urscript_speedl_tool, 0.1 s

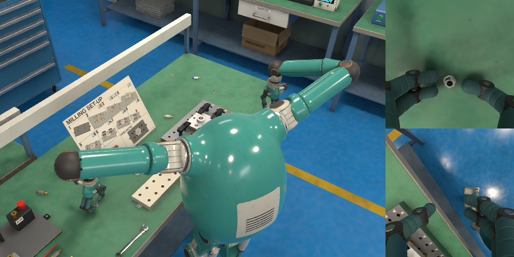R 376 1153 1447, -1 100 1, 45 1 -89, 42, tips 0 -30 146, 12 28 146, -12 29 147. L -391 1307 997, 0 100 0, 45 0 89, 30, tips 0 24 129, 12 -23 131, -12 -23 131. Base. Camera 1311, 1 66 75, 100 -1 0

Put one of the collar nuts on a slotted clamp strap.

speedl(in_tool([0.000, 0.000, 0.000, 0.00, 0.00, 0.00]), a=5) # right
rq_move(171) # right
set_thumb([0.000, 0.000, 0.000]) # right
set_index([0.000, 0.000, 0.000]) # right
set_middle([0.000, 0.000, 0.000]) # right
speedl(in_tool([-0.001, 0.000, 0.008, 0.00, 0.00, 0.00]), a=5) # left
rq_move(194) # left
set_thumb([0.000, 0.000, 0.000]) # left
set_index([0.000, 0.000, 0.000]) # left
set_middle([0.000, 0.000, 0.000]) # left
set_base([0.000, 0.000, 0.00])
